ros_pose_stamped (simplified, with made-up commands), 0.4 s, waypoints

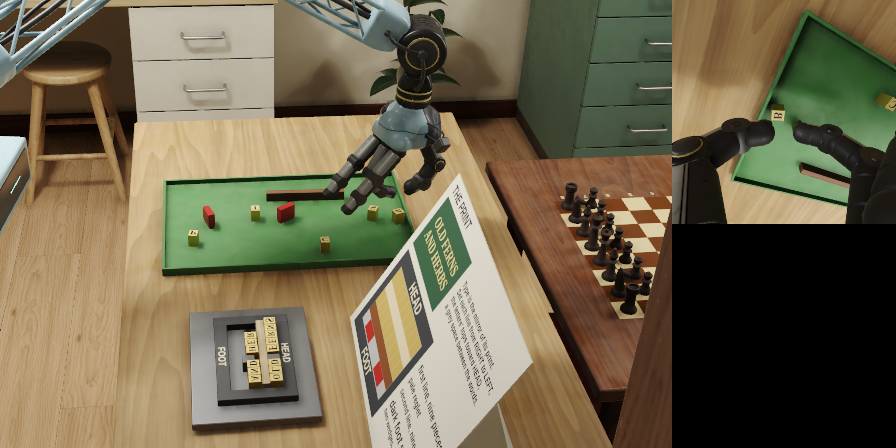R 790 330 71, -6 -5 -100, -85 -52 8, 18, tips 0 -22 158, 30 125 157, 0 19 160, -30 125 157. Camera 698 -1245 1030, -1 84 -55, 100 3 3
pose: {position: {x: 0.7898, y: 0.3305, z: 0.0708}, orientation: {x: 0.873, y: -0.487, z: -0.015, w: 0.037}}
gripper: {position: 0.0177}
thumb: {thumb_x: 0.0000, thumb_y: -0.0216, thumb_z: 0.1576}
index: {index_x: 0.0303, index_y: 0.1247, index_z: 0.1570}
middle: {middle_x: 0.0000, middle_y: 0.0194, middle_z: 0.1599}
ring: {ring_x: -0.0303, ring_y: 0.1247, ring_z: 0.1569}

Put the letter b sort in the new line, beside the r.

pose: {position: {x: 0.7892, y: 0.3377, z: 0.0273}, orientation: {x: 0.866, y: -0.499, z: -0.014, w: 0.033}}
gripper: {position: 0.0176}
thumb: {thumb_x: 0.0000, thumb_y: -0.0219, thumb_z: 0.1576}
index: {index_x: 0.0303, index_y: 0.1241, index_z: 0.1568}
middle: {middle_x: 0.0000, middle_y: 0.0201, middle_z: 0.1602}
ring: {ring_x: -0.0303, ring_y: 0.1243, ring_z: 0.1574}
